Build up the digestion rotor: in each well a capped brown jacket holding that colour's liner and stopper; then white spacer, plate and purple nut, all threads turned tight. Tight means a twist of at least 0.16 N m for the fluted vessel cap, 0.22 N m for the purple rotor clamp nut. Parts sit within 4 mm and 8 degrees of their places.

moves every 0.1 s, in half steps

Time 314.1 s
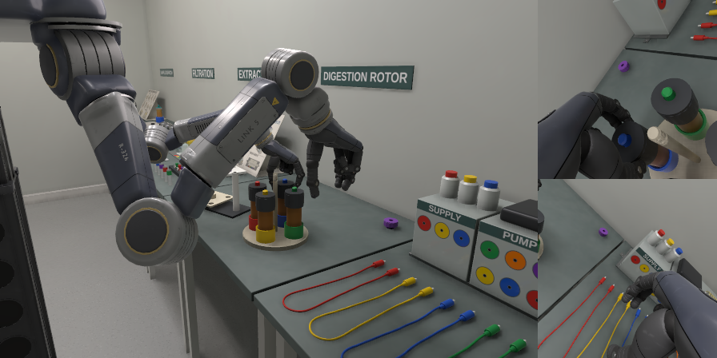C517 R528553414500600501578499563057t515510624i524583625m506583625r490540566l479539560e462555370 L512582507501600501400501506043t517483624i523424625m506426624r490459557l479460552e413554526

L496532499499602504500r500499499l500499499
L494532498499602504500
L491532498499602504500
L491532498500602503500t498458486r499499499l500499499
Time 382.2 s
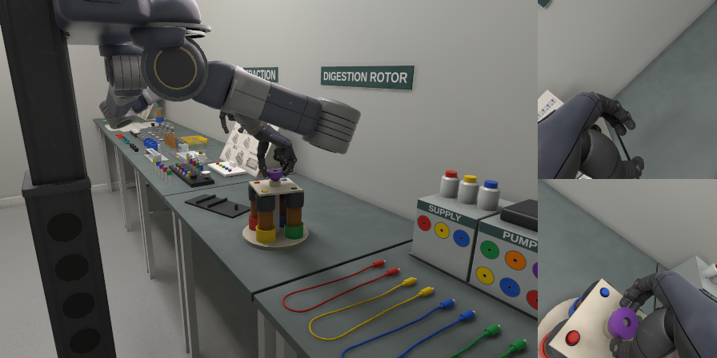C517 R504568494500600499588501547041t515518624i524575625m506574625r490542556l478542551e530525422 L468553584500600500407500464036t515479624i524428626m506427625r490460566l479461560e374533559

R499498494500390500500r500499504l501498505
R498498496502394501500r500498507l500499503e509458389
R497498498502402501500m500501500l501498503
R498498499502410501500r500499504l501498503
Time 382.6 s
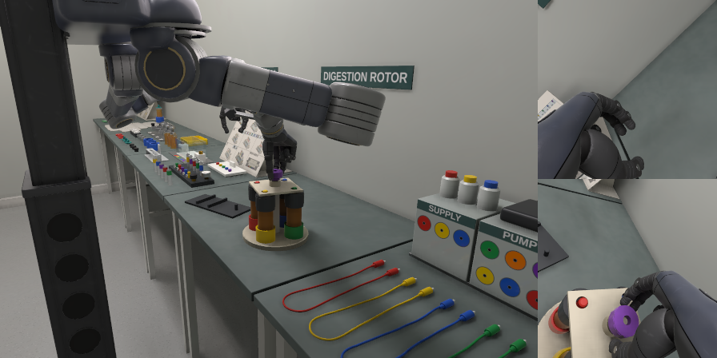C517 R504568494500600498530501595044t515517624i524576625m506576625r490540563l478540555e533517399 L468553584500600500407500464036t515479624i524428626m506427625r490460566l479461560e374533559

R500498500502418501500
R501498498502424501500r500500502l500500502
R501498498502426501500
R501498498502426501500l500500501
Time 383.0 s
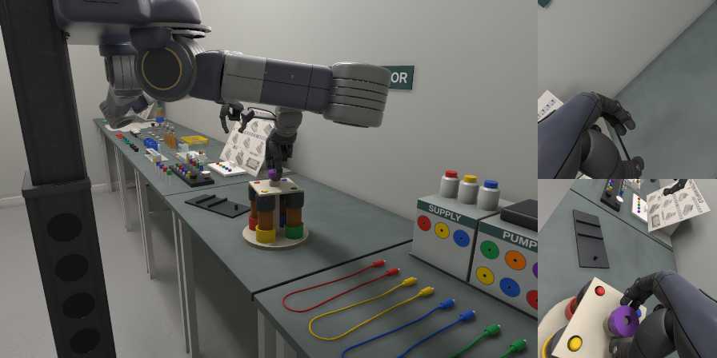C517 R504568494501600498478502598045t515517624i524576625m506577625r490540565l479538558e534510395 L468553584500600500407500464036t515479624i524428626m506427625r490460566l479461560e374533559

R497498500502422501500l500500501e496548525
R498498499502416501500t500505500i500495500m500495500l500501502e493562545
R497500498502402501500
R497500498502410501500t500505500i500495500m500495500
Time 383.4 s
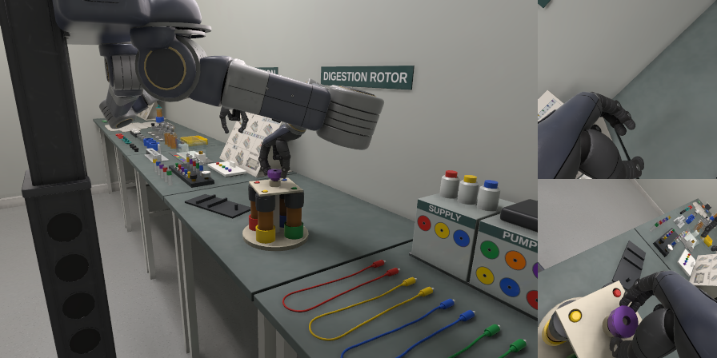C517 R504568494500600500426500568040t515519624i524574625m506574625r490540566l479539559e533520405 L468553584500600500407500464036t515479624i524428626m506427625r490460566l479461560e374533559

R498498499500450500500t500504500i500496500m500496500
R500498497501484498500i499498500m500498500l500500499
R500498497501498498500t501520495i499492498m500492497r500501498l500500498
Rt502534488i498485495m499486494r500500497l501500497
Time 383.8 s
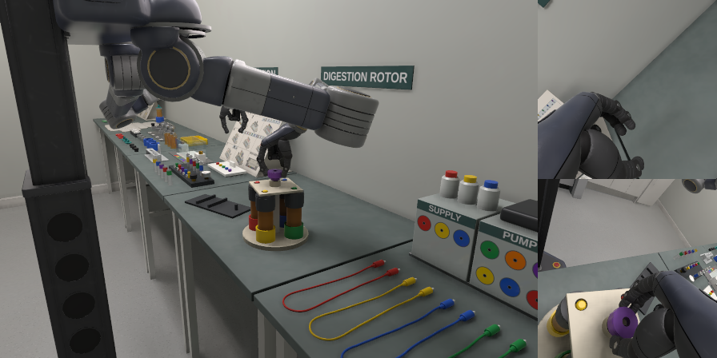C517 R504568494500600500408500540033t516522624i524570625m506571625r490540565l478539559e533520410 L468553584500600500407500464036t515479624i524428626m506427625r490460566l479461560e374533559

R500500497t502534488i498484495m499485494
R498504499i498483495m500484494r500500497l501501497
R498506499500518500500t501530490i498484496m500485495r500500497
R498506499498560499500t501528491i498486497m500486496l500500498e497500450
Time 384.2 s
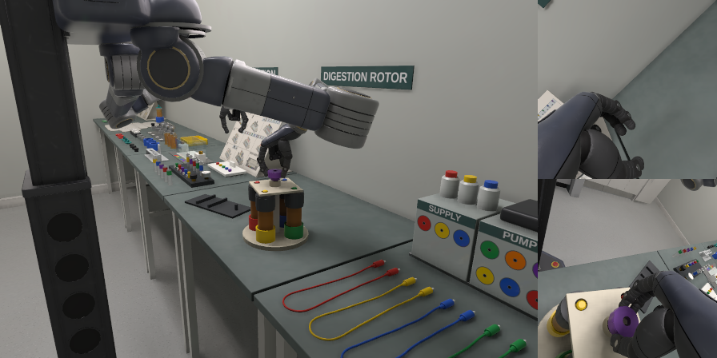C517 R504568494500600500411500545031t516523624i524569625m506570625r491540561l479540556e533520409 L468553584500600500407500464036t515479624i524428626m506427625r490460566l479461560e374533559

R500506497498592499500t501525492i498488497m500488496r500500497l500500498
R500506497501596498500t500521494i499490498m500490497l500500498e495488431
R500506497503592500500t501518496i499492499m500492498r499501497l500501498e493492450
R501506498500588500500t501516496l500501498
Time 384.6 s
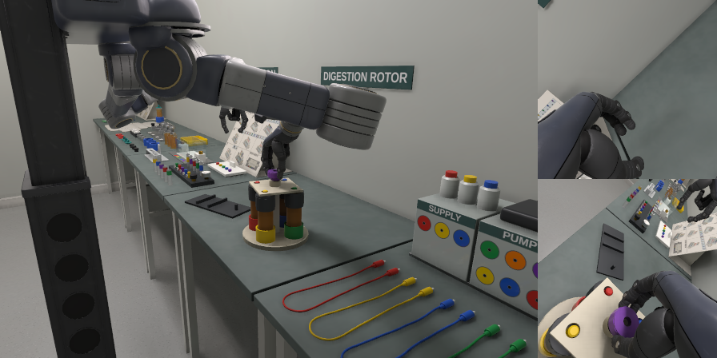C517 R504568494501600500458500591032t514523624i524569625m506571625r490540558l479541553e532518396 L468553584500600500407500464036t515479624i524428626m506427625r490460566l479461560e374533559

R500506497500584500500t502515496i499494498m500493498e494510488
R500506497500582500500t502514497i499494498r500501499l500501498
R500506497500586500500t502515497
R500504497500590500500t503522494i498490498m500489497r500502499
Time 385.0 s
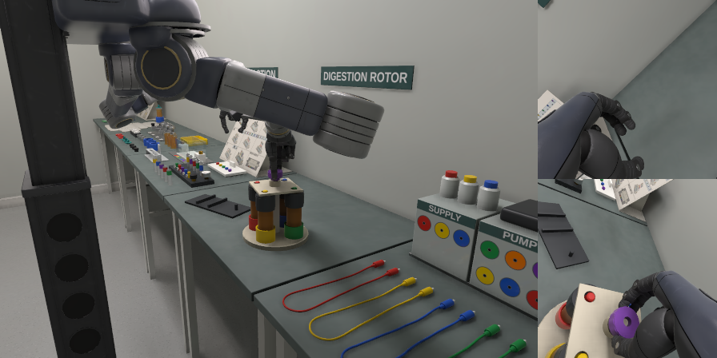C517 R504568494500600500519500598032t514523624i524569625m506571625r490541556l478542551e531522396 L468553584500600500407500464036t515479624i524428626m506427625r490460566l479461560e374533559

R500504497500598500500t504527492i498488497m499487496e493546575
R500504497500606500500t504528492i498487497m499486496
R501504498498612499500t504527492e480542623
R500504497498612499500t503525493i498488497m500488496e470534625
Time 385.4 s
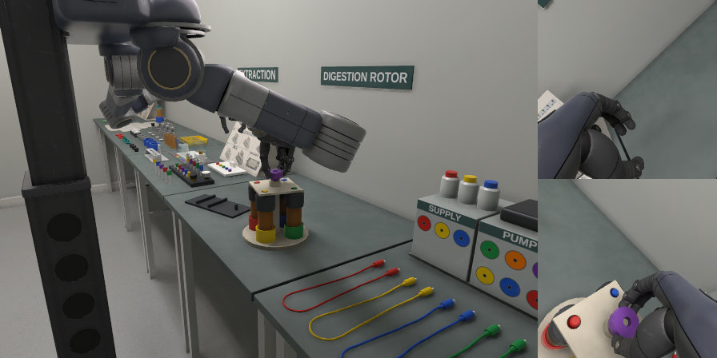C517 R504568494499600500582501558031t514523624i524568625m506570625r490543556l478542551e528532416 L468553584500600500407500464036t515479624i524428626m506427625r490460566l479461560e374533559

R498502496500584497500t501513498i499495499m500495499e478512591
R498498496498540499500t500500499i500501500m500501500e495490546
Rt501499500i500502500m500501500
Rt501497500i500503500m500502500
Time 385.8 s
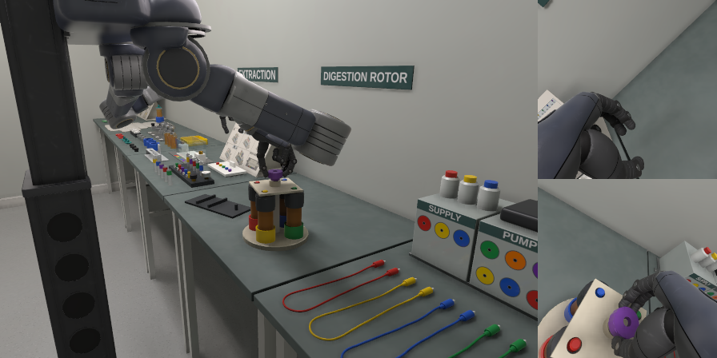C517 R504568494500600499597501523035t514521624i524570625m506572625r490543556l478542551e526532428 L468553584500600500407500464036t515479624i524428626m506427625r490460566l479461560e374533559

R500498497501472498500t501497500i500503500m500503500e519472474
R500498497500426500500t500496500i500505500m500504500r500499502l500499502
R501500496500398500500t500497500r500499504l500499503
R499500494502390501500i499503500r500497505l501498506
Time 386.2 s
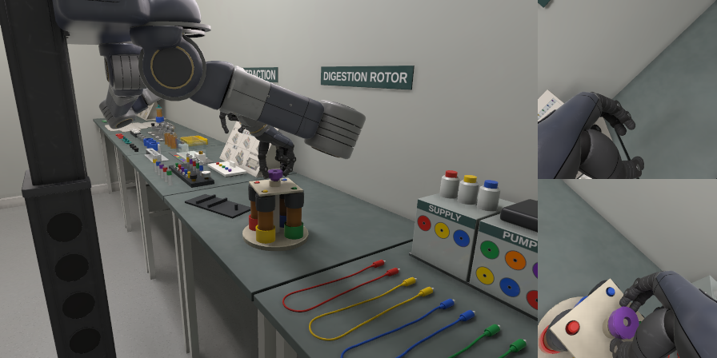C517 R504568494500600499577501564043t514517624i525576625m506576625r490542558l478541552e531526415 L468553584500600500407500464036t515479624i524428626m506427625r490460566l479461560e374533558

R498498496502394501500r500499506l500499503
R498496499502402501500t501500500
R498498499502408501500m501500500r500501503l500500502
R500498500502414501500r500500502
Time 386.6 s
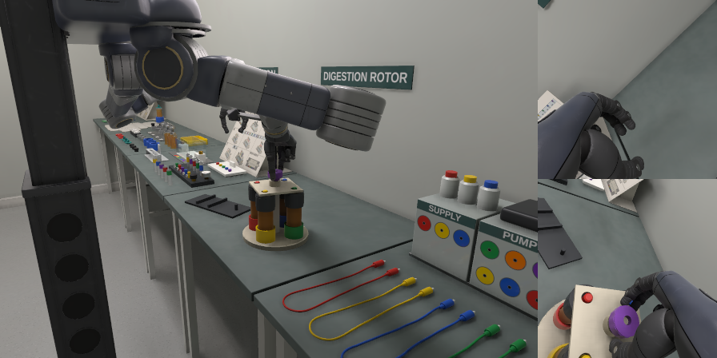C517 R504568494500600498513501599044t515517624i524577625m506576625r490541564l478540556e532518396 L468553584500600500407500464036t515479624i524428626m506427625r490460566l479461560e374533558

R501498498502420501500r500500502
R501498498502424501500l500500502
R500498500502422501500
R497496500502418501500m500499500l501499502
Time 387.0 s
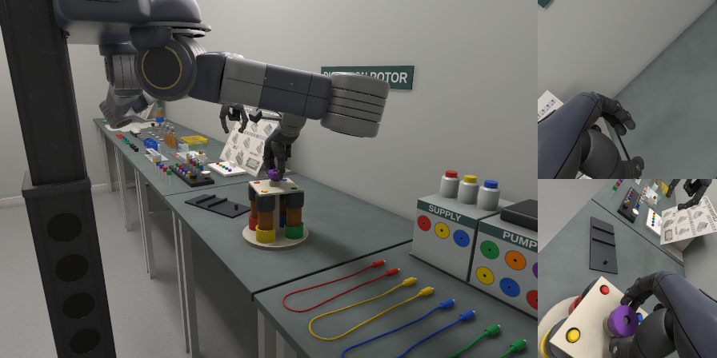C517 R504568494501600499456501590044t515517624i524577625m507576625r490541566l478540559e533514396 L468553584500600500407500464036t515479624i524428626m506427625r490460566l479461560e374533559

R498498499502410501500t500505500i500496500m500495500
R498500499502400501500
R497498498502420501500i500495500m500495500
R497498498500462500500t500504500i500496500m500496500
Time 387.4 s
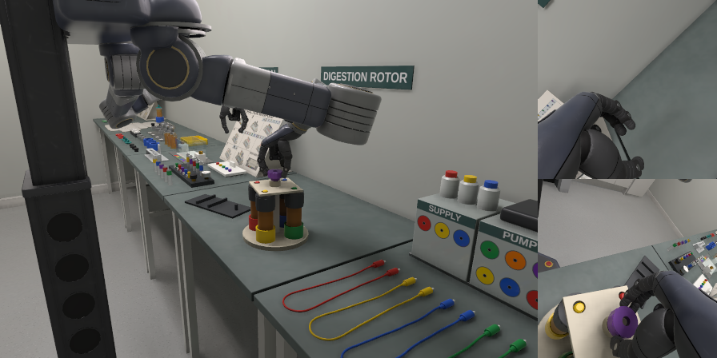C517 R504568494500600500410500544036t515521624i523573625m507572625r490541566l479539560e534518409 L468553584500600500407500464036t515479624i524428626m506427625r490460566l479461560e374533558

R498502496t500499500i500501500m499500500
R498506496t501513497i500495499m499495498r500500499l500500498
R500506497501528498500t502527492i499488497m499488495r500500497
R501504498501574498500t503536488i498483496m500484494l501500497e497498438
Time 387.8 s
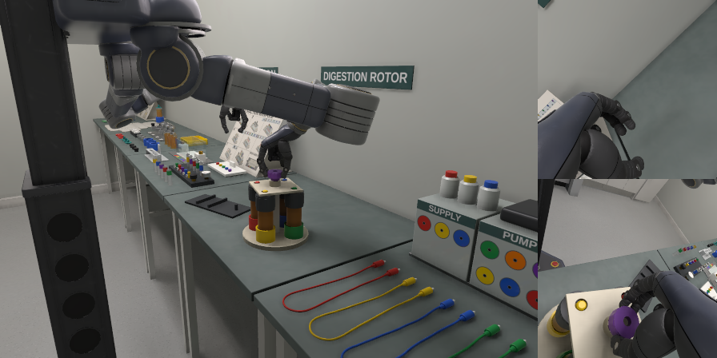C517 R504569494500600500412500547032t515523624i524570625m506570624r490541565l479539558e533519408 L468553584500600500407500464036t515479624i524428626m506427625r490460566l479461560e374533558

R500502497500596500500t504538486i498482495m500483494r500500497
R500502497500592500500t504537486r500500497l501501497
R500504497500584500500t504532488i498484495m500485494r500500497
R498504499500582500500t503528491i497487497m500487496r500500497l500500498e498492473
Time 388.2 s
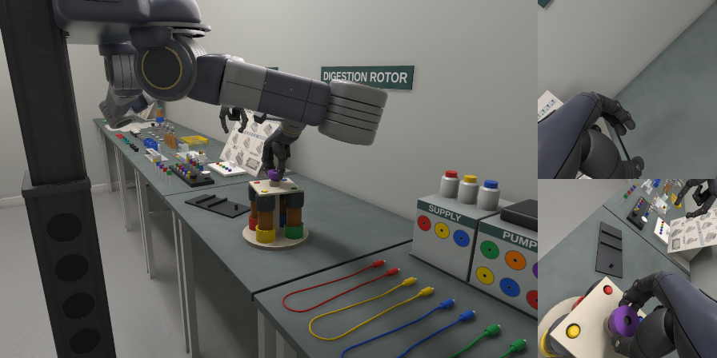C517 R504569494500600499454501589031t515524624i525570625m506570624r490541561l479540555e533516396 L468553584500600500407500464036t515479624i524428626m506427625r490460566l479461560e374533559

R498502499500582500500t503523493i498489497m500489496r500500497l500500498
R497502498501582498500t503520494i498491498m500491497l500500498
R497504498501586498500t503517496i499492498m500492498r500501498l500501498
R498502499503592500500t502516496
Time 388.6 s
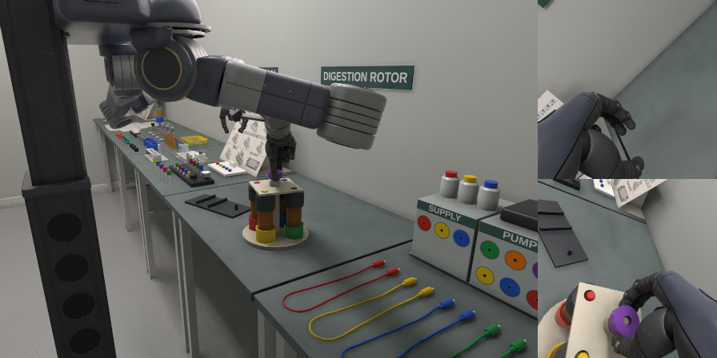C517 R504569494500600499520501598032t515524624i524571625m506570625r490541558l479540553e532520397 L468553584500600500407500464036t515479624i524428626m506427625r490460566l479461560e374533559

R498502499501598498500t503518495i498491498m499491497r499501498l500501499
R498502499500606500500t503522494i498489498m499489497r499501499l500501499e488550606
R500500500500612500500t503524493i498488497m500488496
R500500500501612498500t503524493m500488496r500501499e470534623
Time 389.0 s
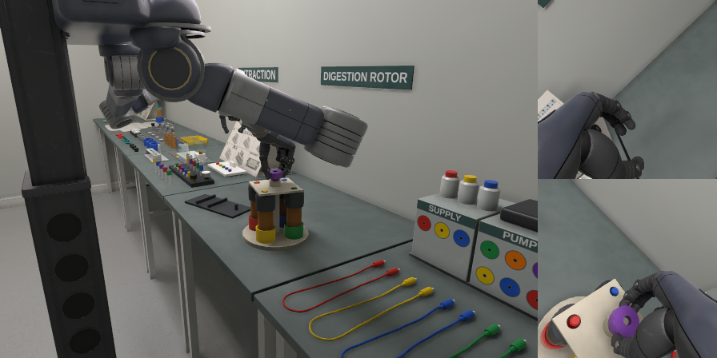C517 R504569494499600499583501556032t515523624i524571625m506570624r490542556l478541551e529531417 L468553584500600500407500464036t515479624i524428626m506427625r490460566l479461560e374533559

R498498499500580497500t501512498i499495499m500495499e481508588
R500496497500534497500t501500500i500501500m500501500r500499500e496488542
R500494497501508498500t500498500i500502500m500502500
Rt501498500i500503500m500503500
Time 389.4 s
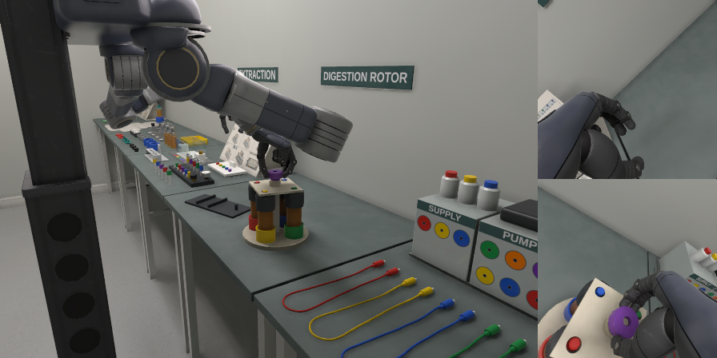C517 R504568494500600499597500524036t514521624i524572625m506572625r490541556l478541551e527531429 L468553584500600500407500464036t515479624i524428626m506427625r490460566l479461560e374533559

R500496497500468500500t501497500i500504500m500504500e522466471
R500500497500422500500i500503500
R500500497500396500500r500500502l500499501
R498498496502390501500t500498500m500501500r500498503l500499503
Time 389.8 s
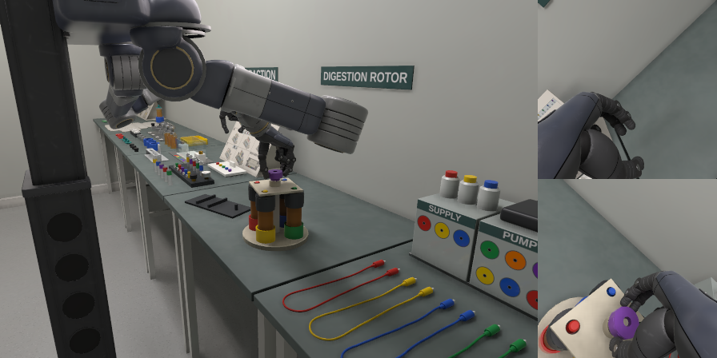C517 R504568494500600499576501565042t515519624i524576625m506575625r490541557l478541551e532524415 L468553584500600500407500464036t515479624i524428626m506427625r490460566l479461560e374533559

R498498496502394501500m500501500r500499506l500499503
R498498496502402501500i500501500r500500504l501499506
R498498499502408501500r500499503
R500498500502416501500r500500502l501499504
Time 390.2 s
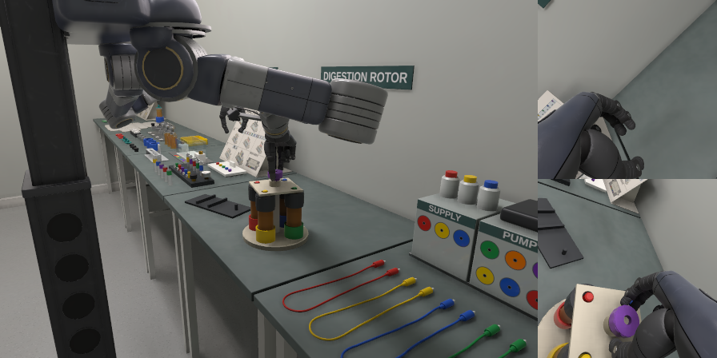C517 R504569494500600498511502599044t515517624i524577625m506576625r490540562l479539557e533515396 L468553584500600500407500464036t515479624i524428626m506427625r490460566l479461560e374533559

R503498500502424501500r500500502l500500502
R501498498502426501500r500500502l500500501
R500496500502424501500r500500502
R497496500502422501500e495550529
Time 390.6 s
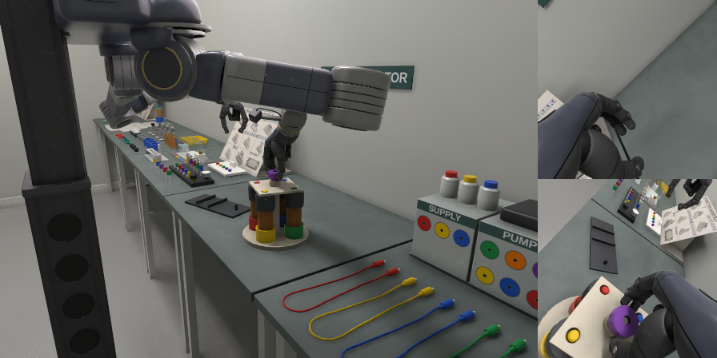C517 R504568494501600499456501590044t515517624i524577625m506576625r490539565l479539559e534512397 L468553584500600500407500464036t515479624i524428626m506427625r490460566l479461560e374533559

R498498499502414501500t500505500i500496500m500496500r500501501e494560548
R498502496500400500500
R497500498502416501500i500496500m500496500
R497498500502458501500t500504500i500496500m500501500
